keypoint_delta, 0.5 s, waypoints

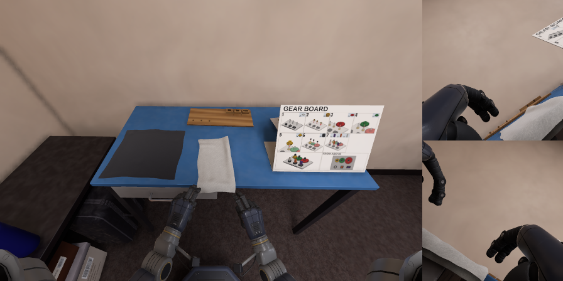R 105 639 272, -30 41 86, -13 -91 39, 52, tips 15 14 124, 23 80 125, 6 81 126, -10 40 66, -21 39 59. L -62 607 280, 31 50 81, -18 86 -47, 53, tips 15 -13 125, 24 -81 126, 6 -81 125, -10 -40 66, -22 -39 60. Base. Head 0 46. Camera 1478, 0 72 70, 100 0 0

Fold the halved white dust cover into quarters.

R500500500501504499500496502t500500500i500500500m500500500r500500500l500500500 L500543491505485517502469506t500500500i500500500m500500500r500500500l500500500
